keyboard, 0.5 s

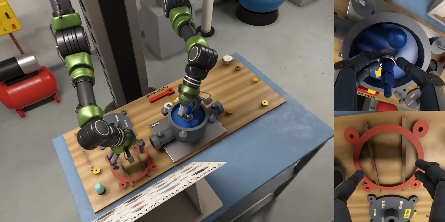R -181 836 430, 0 100 0, -85 0 -52, 90, tips 0 -54 146, 12 53 147, -12 53 147. L 46 771 577, 0 100 -3, -62 -3 -79, 26, tips 0 21 146, 12 -21 146, -12 -24 147. Base. Camera 903, -4 79 61, 100 5 0

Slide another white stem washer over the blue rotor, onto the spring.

L> r65 w1 z12 thumb 0 6 0 index 0 -4 0 middle 0 -2 0
